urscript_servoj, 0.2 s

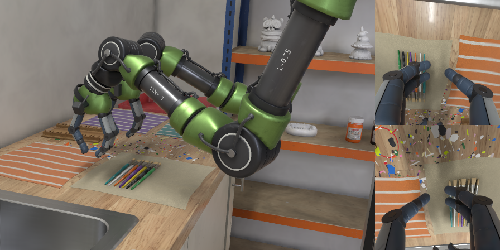R joints -18 15 104 -11 -81 -164, 579 -78 995, 0 0 -100, -100 -1 0, 25, tips 0 -22 145, 12 20 146, -12 20 146. L joints -17 14 106 -12 -81 -164, 577 91 995, 0 0 -100, 100 1 0, 24, tips 0 21 145, 12 -20 147, -12 -20 147. Torso joints 697. Base. Camera 86 950 1330, 28 -92 -27, -95 -30 5
servoj([-0.3191, 0.2573, 1.8222, -0.1955, -1.4089, -2.8670]) # right
rq_move(205) # right
set_thumb([0.000, -0.022, 0.145]) # right
set_index([0.012, 0.020, 0.146]) # right
set_middle([-0.012, 0.020, 0.146]) # right
servoj([-0.3001, 0.2410, 1.8434, -0.2015, -1.4107, -2.8663]) # left
rq_move(206) # left
set_thumb([0.000, 0.021, 0.145]) # left
set_index([0.012, -0.020, 0.147]) # left
set_middle([-0.012, -0.020, 0.147]) # left
set_torso([0.697])
set_base([0.000, 0.000, 0.0000])

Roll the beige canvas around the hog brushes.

servoj([-0.3167, 0.2461, 1.7737, -0.1954, -1.3570, -2.8581]) # right
servoj([-0.2965, 0.2338, 1.7903, -0.1970, -1.3596, -2.8566]) # left
rq_move(204) # left
set_thumb([0.000, 0.022, 0.145]) # left
set_index([0.012, -0.021, 0.147]) # left
set_middle([-0.012, -0.021, 0.147]) # left
